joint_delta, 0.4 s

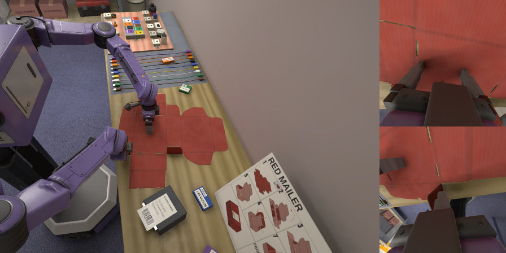R joints 105 57 56 123 -71 -57 80, 410 -140 58, 4 34 -94, -9 -93 -35, 0. L joints 81 20 80 81 -69 -90 85, 518 39 15, 0 0 -100, -9 -100 0, 94. Torso joints 788. Base. Camera 539 -612 832, 16 60 -79, 98 -15 9

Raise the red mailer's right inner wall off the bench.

R521511466380558372417500 L491498498492494508492501 T499 B500500500
